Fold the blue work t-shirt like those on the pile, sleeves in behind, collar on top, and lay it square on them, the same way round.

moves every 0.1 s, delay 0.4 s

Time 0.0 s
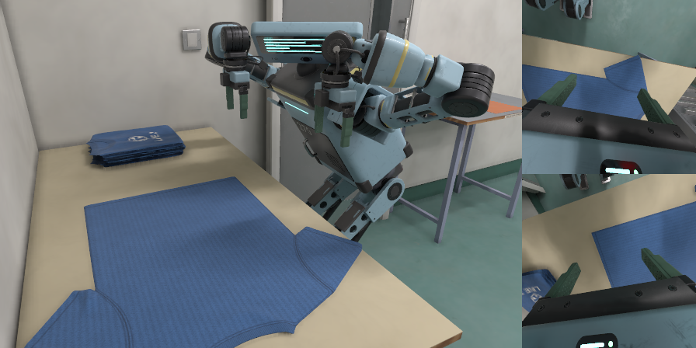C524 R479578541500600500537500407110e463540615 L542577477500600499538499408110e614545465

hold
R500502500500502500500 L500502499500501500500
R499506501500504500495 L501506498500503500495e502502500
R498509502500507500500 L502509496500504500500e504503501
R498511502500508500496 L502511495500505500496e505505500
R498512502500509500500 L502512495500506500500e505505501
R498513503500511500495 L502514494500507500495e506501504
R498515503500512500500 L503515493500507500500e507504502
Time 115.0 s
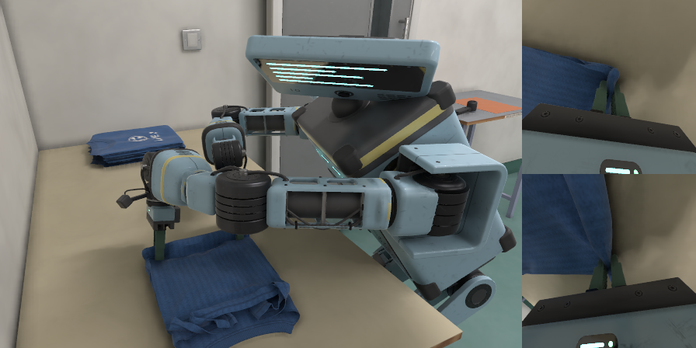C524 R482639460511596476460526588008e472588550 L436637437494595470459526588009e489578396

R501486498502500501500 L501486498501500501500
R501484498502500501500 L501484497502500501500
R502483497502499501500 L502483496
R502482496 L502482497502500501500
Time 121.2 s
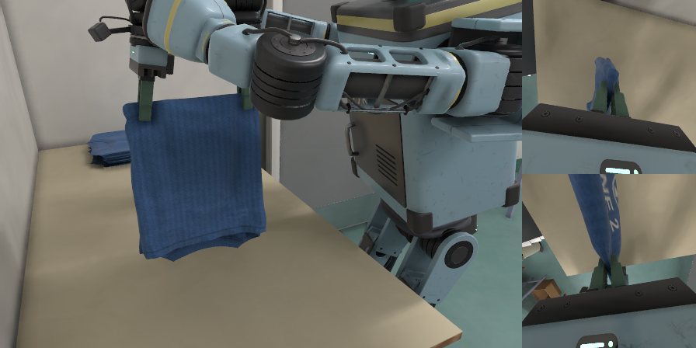C524 R489550446502600497458503591008e483509523 L443549423486598489458504591009e506522383

R500499500
hold
hold
hold
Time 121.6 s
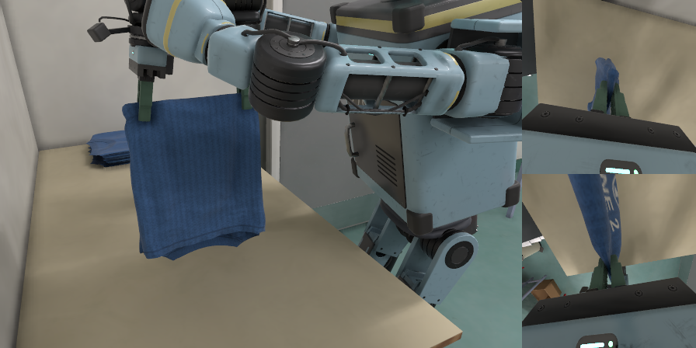C524 R489549446501600497458503591008e482510523 L443548423486598489458504591009e505522383

hold
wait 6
R499499501500497500500 L499499499501497500500
R497498502501494500500 L498498498501495500500e500495499
R495497503501494500500 L498498498501495500500
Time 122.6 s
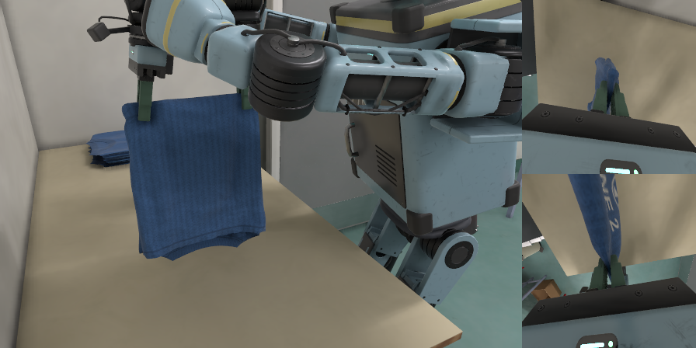C524 R489549446501600497458503591008e482510523 L442548423485598489458504591009e505522383

R494497504501495501500 L498497497502495501500e501493497
R494497504502495501500 L498496496502495501500
R493497504502495501500 L498496496502495501500e501493497
R492498504502494501500 L497498496502495500500e501493497
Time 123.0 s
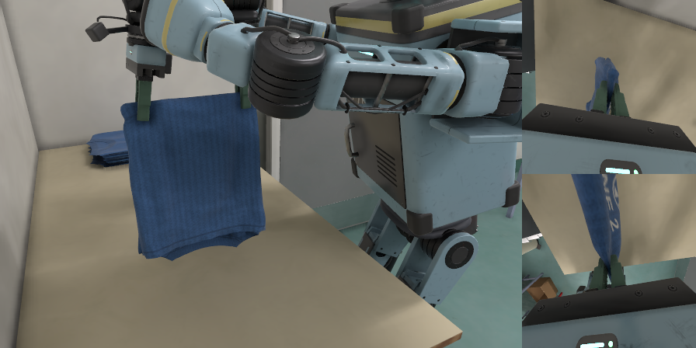C524 R488549446502600498454503589008e482510523 L442548422486598490454503589009e505521383

R491496505502494502500e502492503 L497496496503494501500e501493497
R490496505502494502500e503488503 L497495496503493501500e501496497
R490495505502493502500e503488503 L497496495503493501500e501497498
R489497506503492502500e502491503 L497498495503493501500
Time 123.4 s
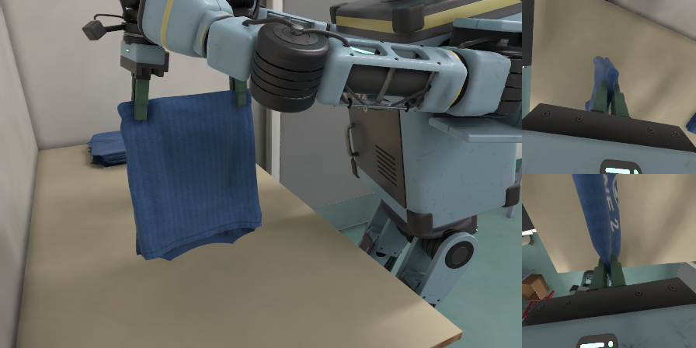C524 R485548448501600500447500585008e482509523 L441547421486599491447500585008e506519382

R487494506503492503500e504487503 L496494495503492502500
R486496506503492503500e504488504 L496496495503491502500
R485494506502491503500e503490502 L496494495504491502500
R485496506503490503500 L496496495504491502500
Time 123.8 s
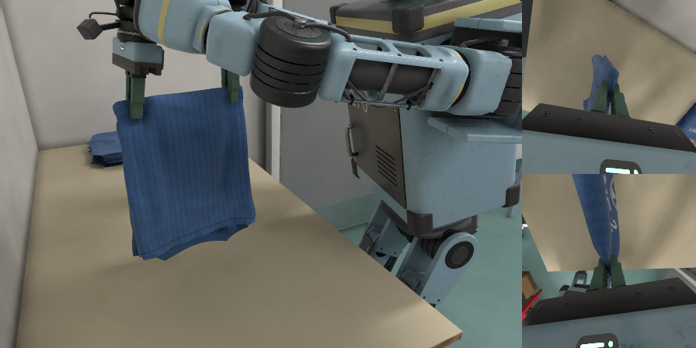C524 R481546450498600503439496579008e483506524 L440545419486599494439496579008e506517380

R484496506503490504500 L496495495504491503500
R483494506503490504500 L496493495503490503500
R483495506503490504500e503492500 L497495494504490503500
R482495506503490504500e505487501 L496495495504490504500
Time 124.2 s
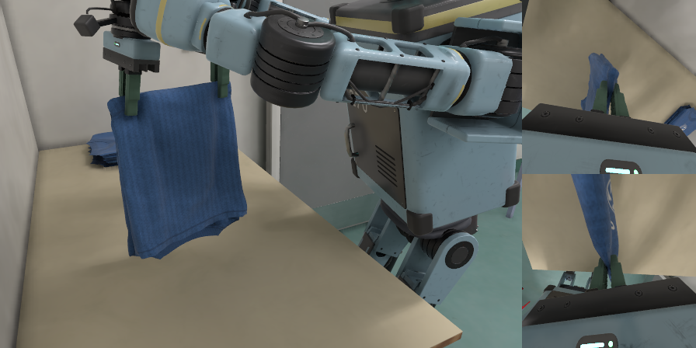C524 R474544453494600506429491570008e485501525 L438544417484599497430490570008e507517379

R481495505503489505500e505488502 L496495495504489504500
R480496505503489505500 L497496496504489504500
R479494505503489506500 L496495496504489504500
R478495506503489506500 L496495496504489505500
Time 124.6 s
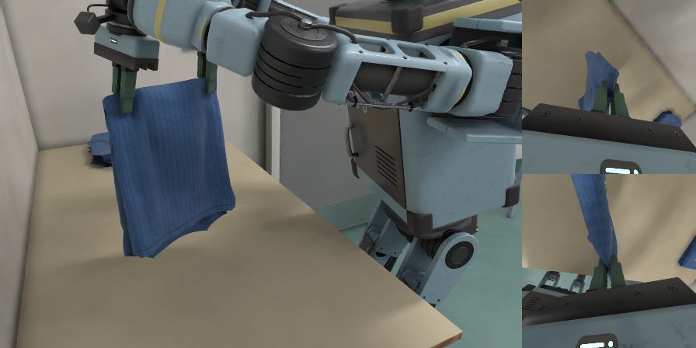C524 R467542456487599509420484558007e485499526 L436541414479598500421483559008e507517377

R478495505503489506500 L496495497504489505500
R478495504502488506500 L497495497504489505500
R477495504502488506500 L497495497504489506500
R477495504502489507500 L496495498503490507500
